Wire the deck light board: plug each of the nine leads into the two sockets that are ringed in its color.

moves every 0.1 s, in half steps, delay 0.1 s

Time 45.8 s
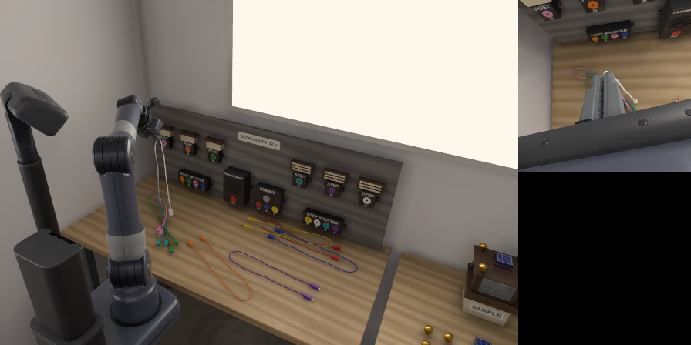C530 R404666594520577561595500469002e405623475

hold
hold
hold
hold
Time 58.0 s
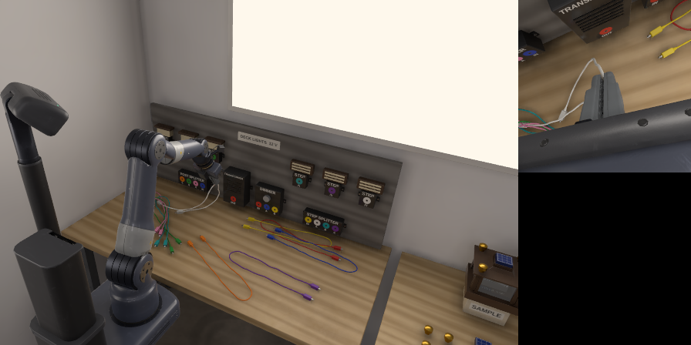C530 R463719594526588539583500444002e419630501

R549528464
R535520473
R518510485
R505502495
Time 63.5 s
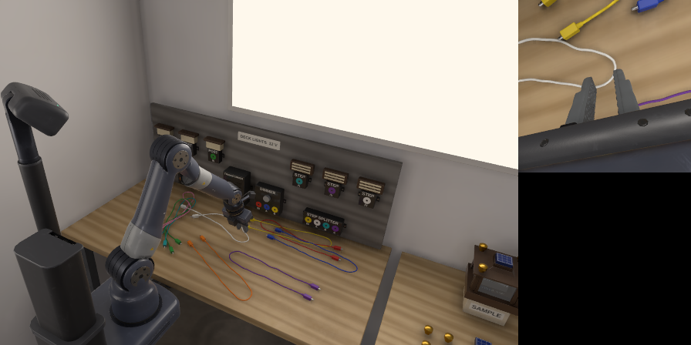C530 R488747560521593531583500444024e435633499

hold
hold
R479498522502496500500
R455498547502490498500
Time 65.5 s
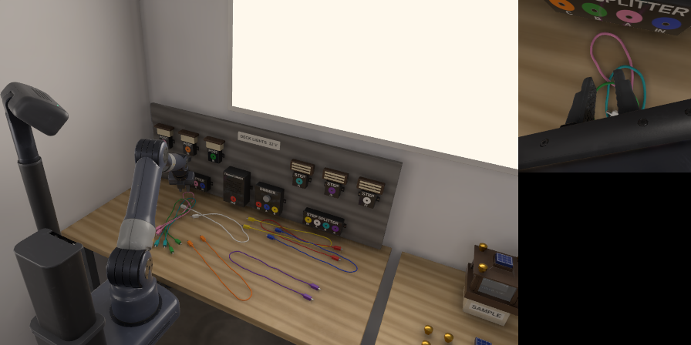C530 R416751637498589546600500504024e412655538

R479504520502494500500
hold
hold
hold
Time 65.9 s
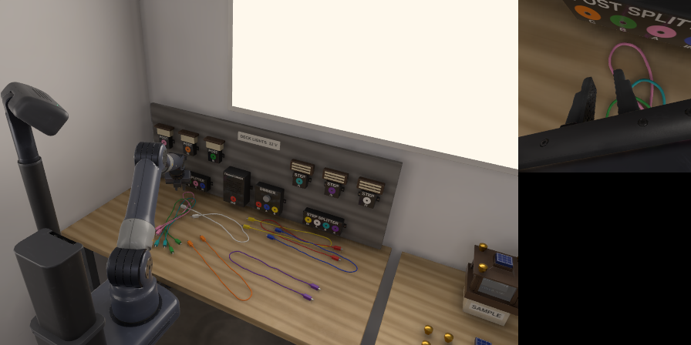C530 R413752640497589546600500507024e411658540

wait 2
R503496497
hold
R503496497
hold
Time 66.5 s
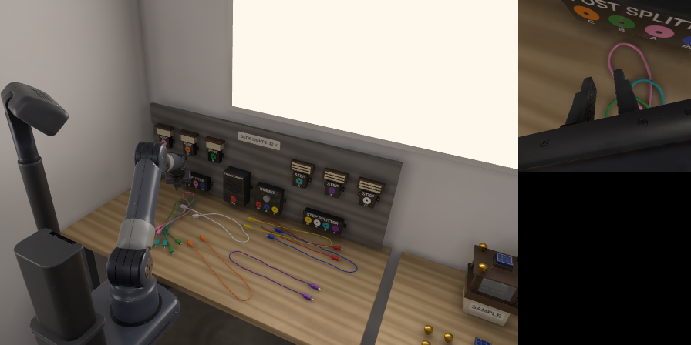C530 R414752639497588547600500507024e411657540

hold
hold
R504512511500490500500
R505526522500480500497
R507538526500478500500
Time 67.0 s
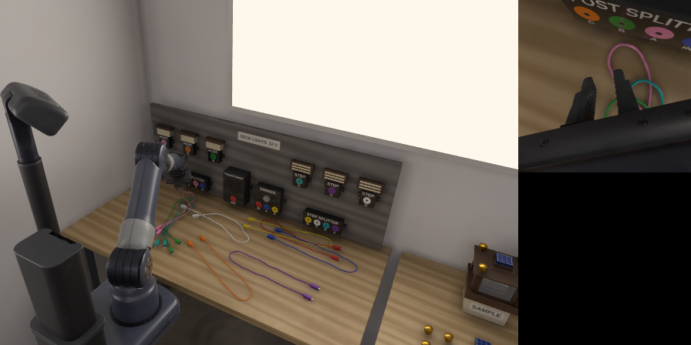C530 R414754641495589546599500512024e412661542

R505540524502478500500
R503538515502486500500
R503528505
R500512498
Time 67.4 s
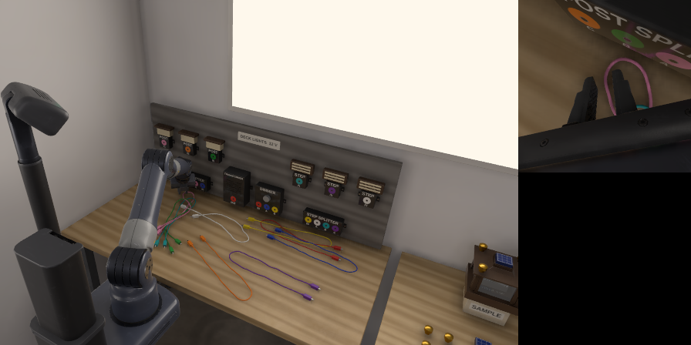C530 R415763646488588545597500524021e414668547

R501502496500500500500
hold
R500500498500500500479
hold
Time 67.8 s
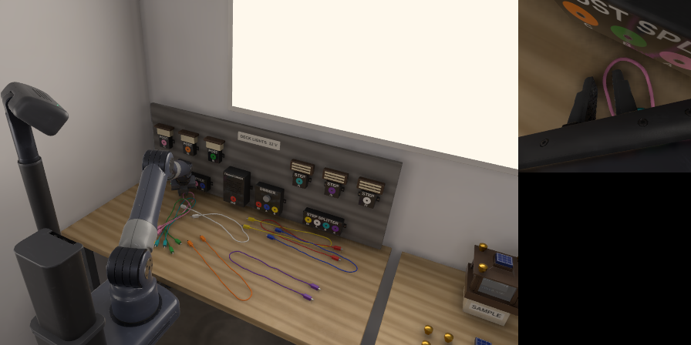C530 R415763646488588545597500524020e414668547

hold
hold
hold
hold
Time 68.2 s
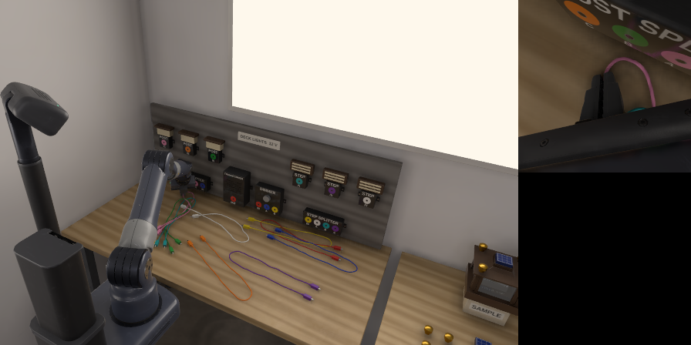C530 R415763646488588545597500525002e414668547

R498478491
R493452484
R483426482506500501500
R478414481510500502500
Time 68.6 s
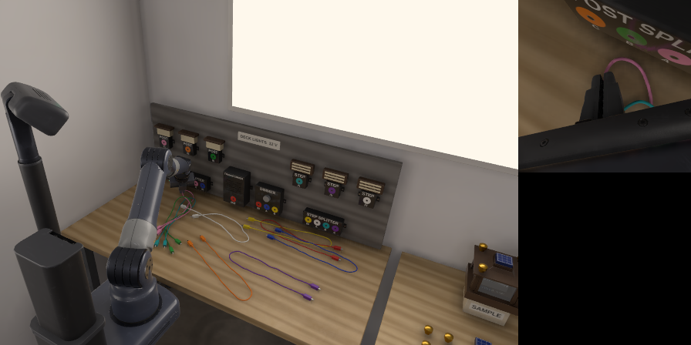C530 R413755643488587547597500524002e413662543

R470404485514500503500
R465396490517500506500
R463394492519500506500
R465394492520498504500
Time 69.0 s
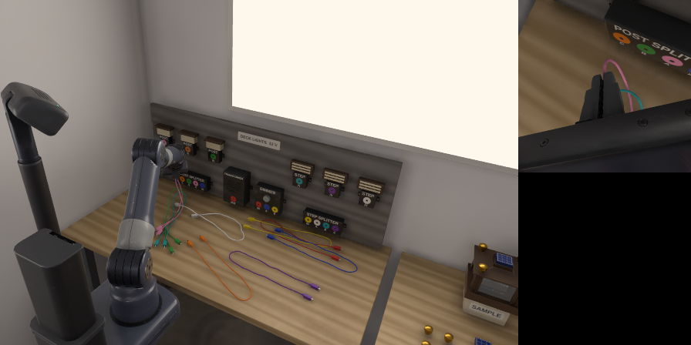C530 R406733641486581557597500524002e410649532

R467394493520498504500
R469392493519500506500
R471392494517500506500
R474392496516500503500
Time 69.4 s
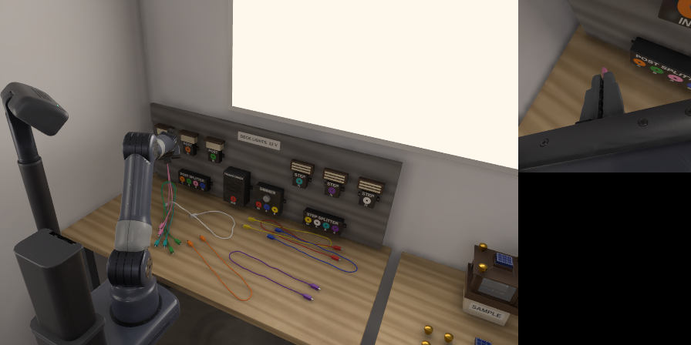C530 R399710640483571568597500525002e407640521

R476392497516500503500
R478390497515500505500
R480392498514500503500
R482390500514500503500
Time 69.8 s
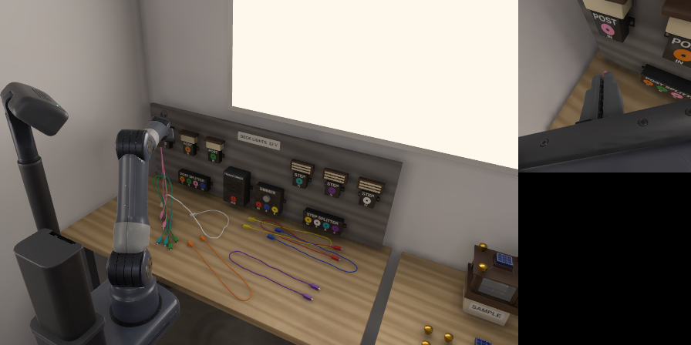C530 R394687640481563575597500525002e406635513

R482388498514500503500
R484392498511500505500
R482388498511500505500
R482390498514500503500
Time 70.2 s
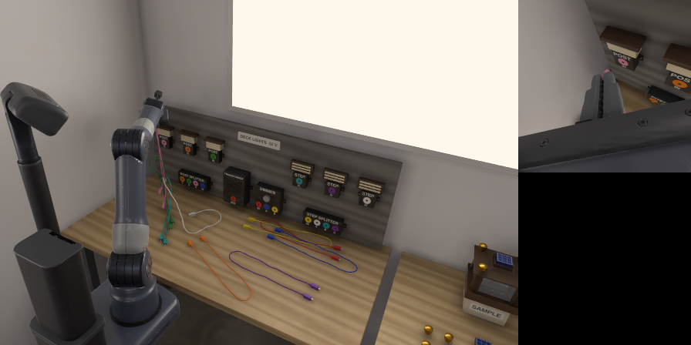C530 R389663640479556580597500524002e405633509

R484392498514500503500
R484394498512500503500
R486404499512500503500
R488418497510500502500
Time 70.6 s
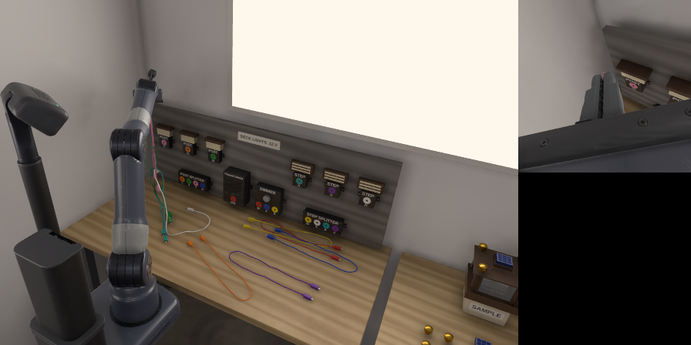C530 R386641641479548585597500524002e403633509

R492436498508500502500
R494454499506500501500
R497476497
hold
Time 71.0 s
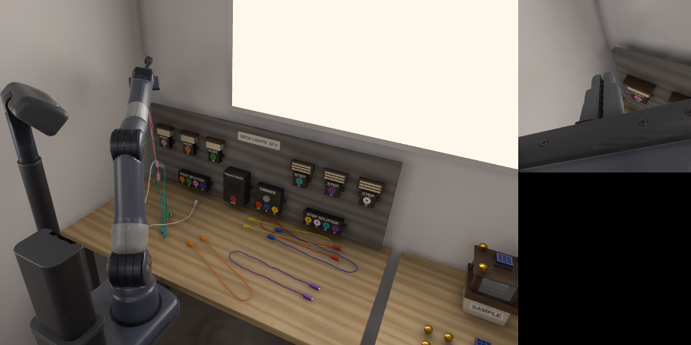C530 R384631641478544587597500524002e403634511

hold
R502498498
hold
hold
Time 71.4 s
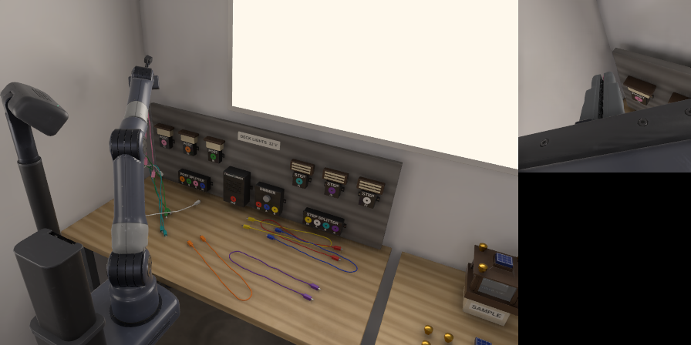C530 R384631641478544587597500524002e403634511

hold
hold
hold
R501496496
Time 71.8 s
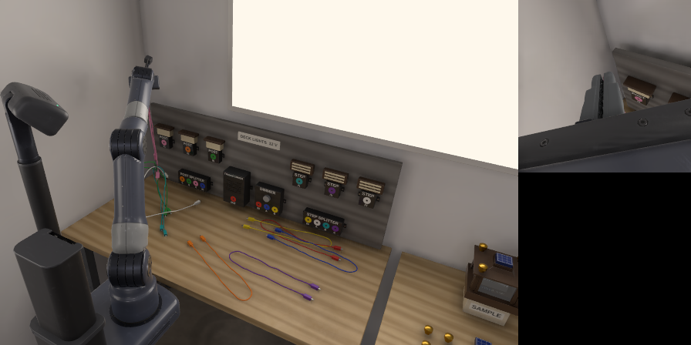C530 R384631641478544587597500524002e403634511

hold
hold
hold
hold
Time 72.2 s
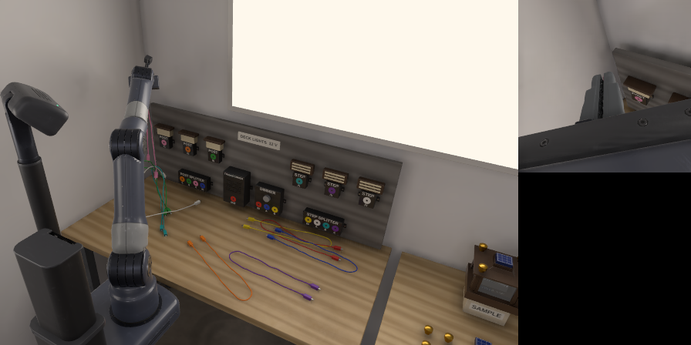C530 R384631641478544587597500524002e403634511

hold
hold
hold
hold
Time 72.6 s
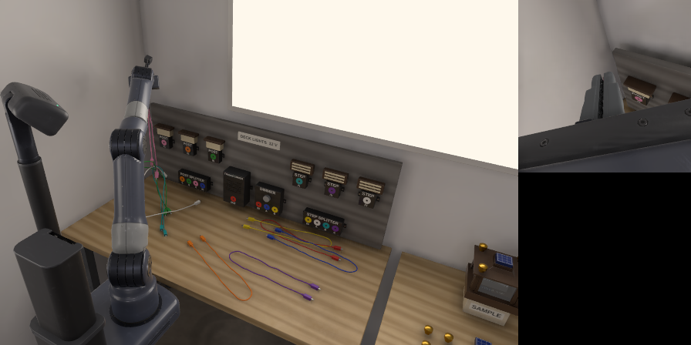C530 R384631641478544587597500524002e403634511

hold
hold
hold
hold
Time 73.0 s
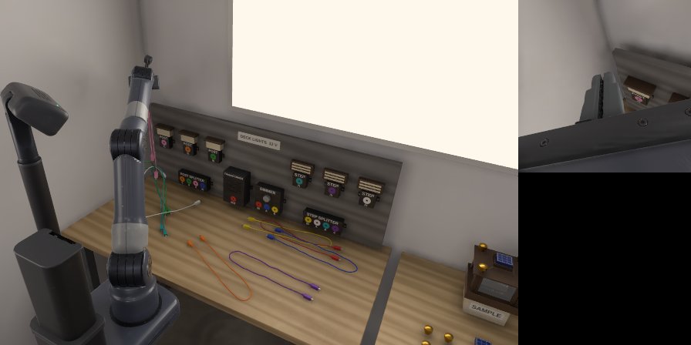C530 R384631641478544587597500524002e403634511

hold
hold
hold
hold
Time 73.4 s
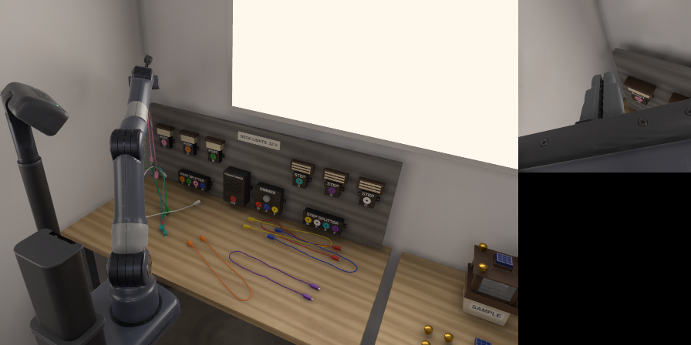C530 R384631641478544587597500524002e403634511

hold
hold
hold
hold
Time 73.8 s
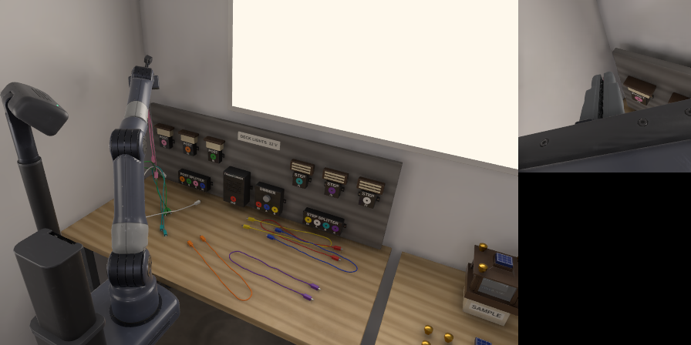C530 R384631641478544587597500524002e403634511

hold
hold
hold
hold
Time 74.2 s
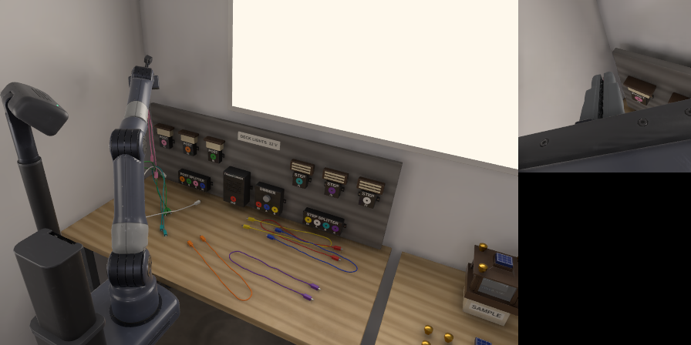C530 R384631641478544587597500524002e403634511

hold
hold
hold
hold
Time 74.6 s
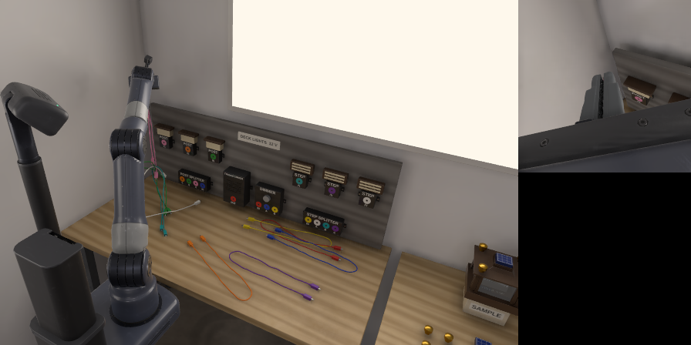C530 R384631641478544587597500524002e403634511

hold
hold
hold
hold
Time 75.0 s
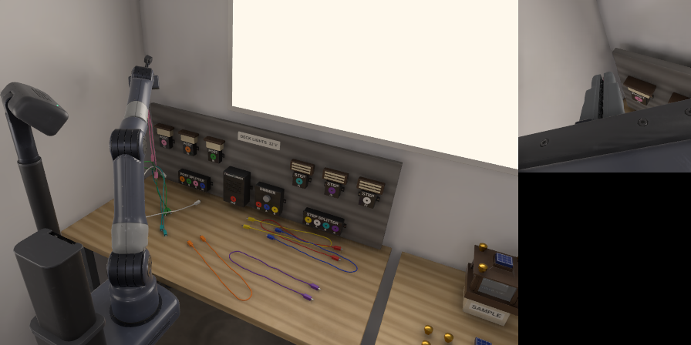C530 R384631641478544587597500524002e403634511

hold
hold
hold
hold
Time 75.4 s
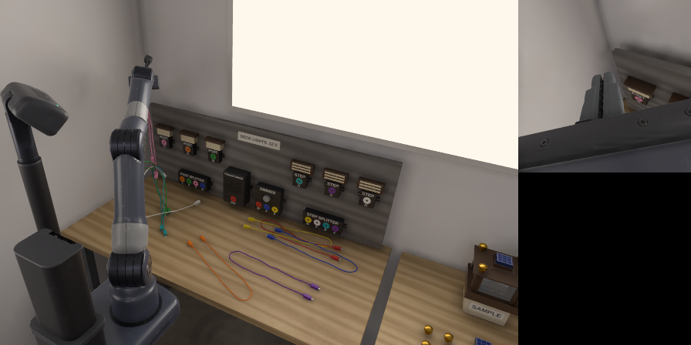C530 R384631641478544587597500524002e403634511

hold
R487510483498498500500
R472524469494496499500
R458536458492496498500
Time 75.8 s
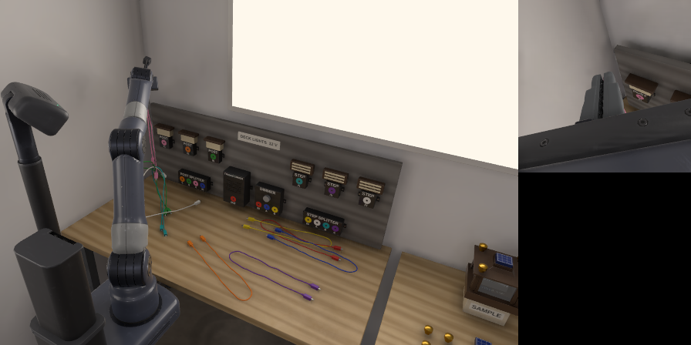C530 R381633638477546586597500526002e402632508

R453546455488494497500
R451556452486492497500
R452562457486492497500
R457568462487494495500
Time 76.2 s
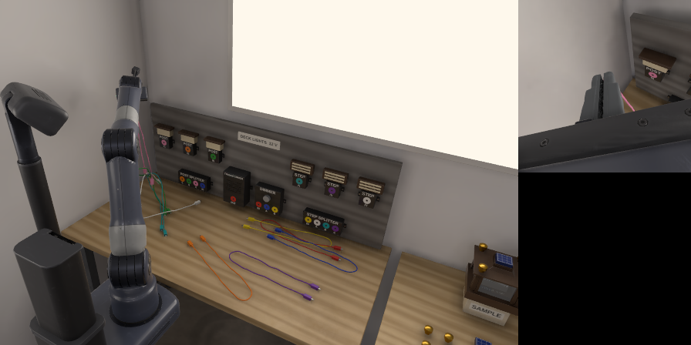C530 R370646628474554580595500530002e400629500

R460572467485492495500
R465574472485492495500
R470570477485492495500
R475556482488494497500
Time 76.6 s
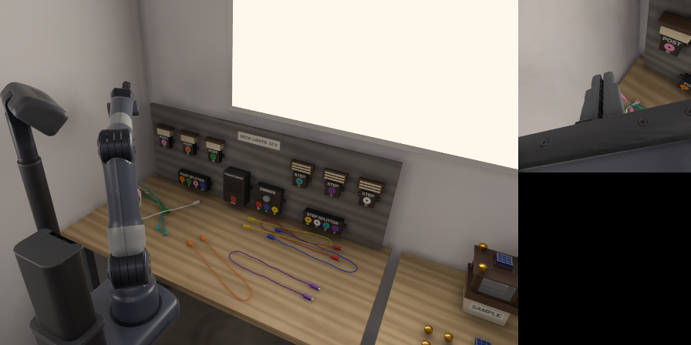C530 R362662623473564572593500536002e398629499

R485540486492496498500
R493520492
R499504496498498500500
hold
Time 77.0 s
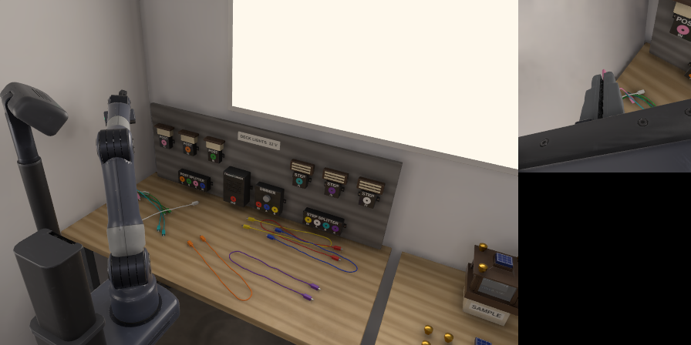C530 R359668621472567569593500538002e398629499

hold
hold
hold
hold
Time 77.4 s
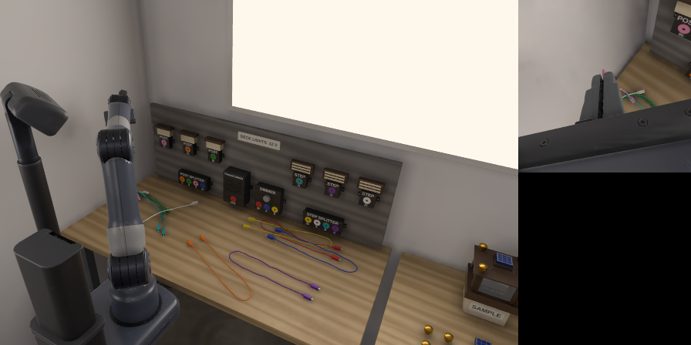C530 R360667621472567569593500538002e398629499

R502498498
hold
hold
hold
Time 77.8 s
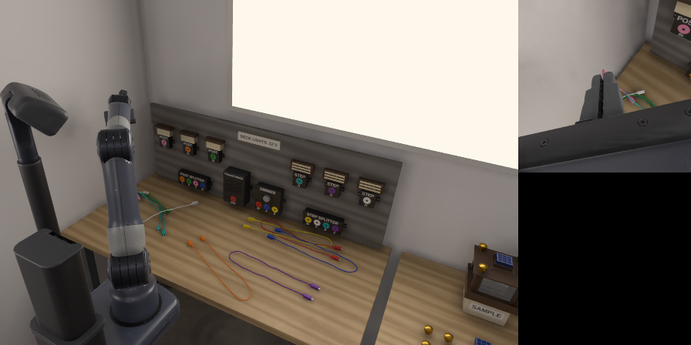C530 R360667621472567569593500538002e398629499

hold
hold
hold
hold
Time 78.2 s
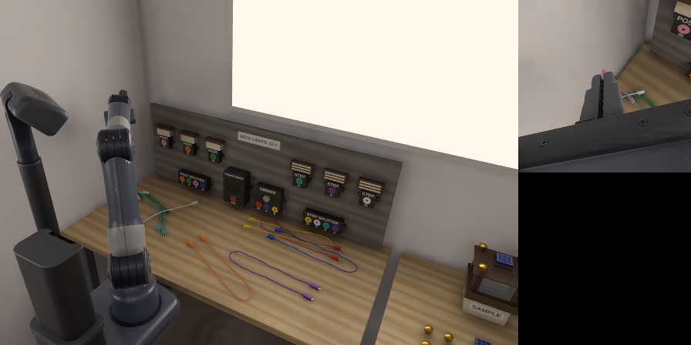C530 R360667621472567569593500538002e398629499

hold
R523510509498506500500
R546522523495512497500
R568534536491518496500
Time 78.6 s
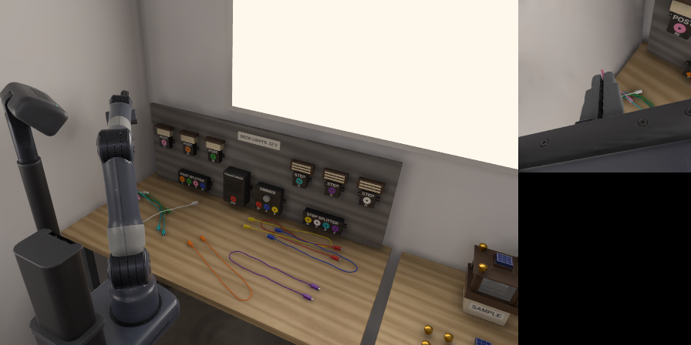C530 R364670624475568569594500534002e398630501

R579540542490520498500
R582546547490522498500
R577552548490520498500
R550562552490516498500
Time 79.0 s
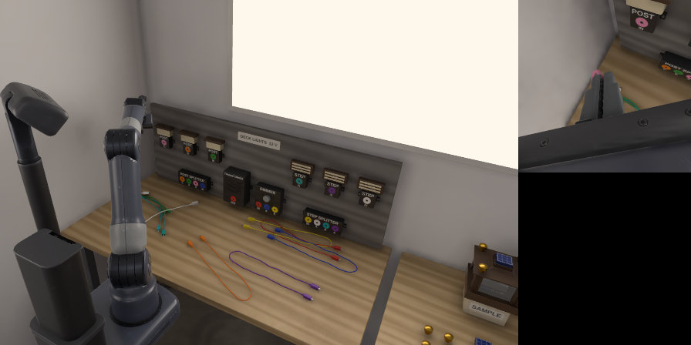C530 R381680634487574566598500519002e400634512

R520572556494510499500
R484576552497502497500
R461574547500496500500
R449574546502494500500
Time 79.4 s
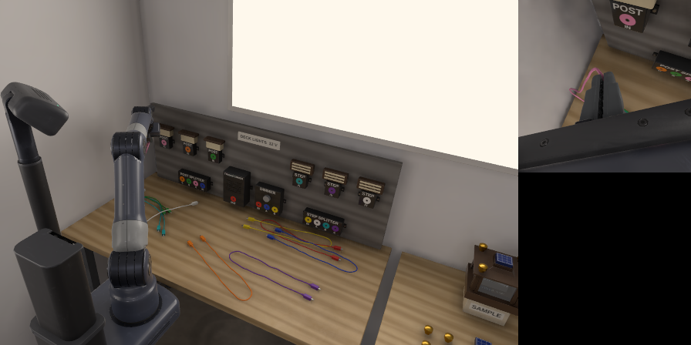C530 R379697646490577563599500516002e398644526

R449574544502492500500
R449576544500492500500
R452576543500494500500
R469582540498500500500
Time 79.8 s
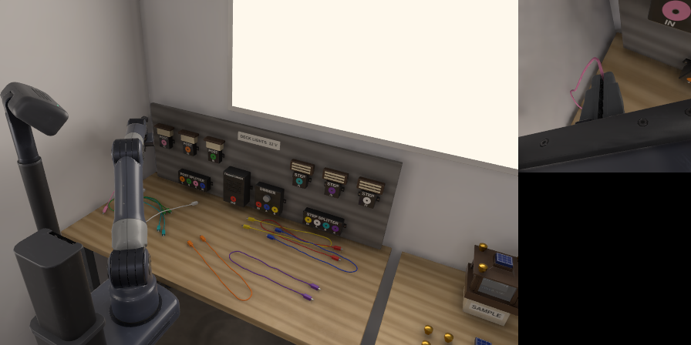C530 R368714656487577562598500521002e392656538

R488588536496506499500
R515590526492516500500
R537590516488522499500
R556586506488528499500
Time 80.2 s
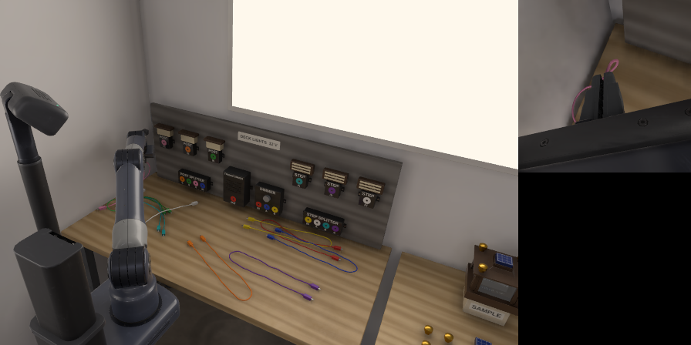C530 R370734663493581558599500511002e390670547

R569580495488532499500
R578568480488534499500
R582560471489536502500
R581554467489536502500
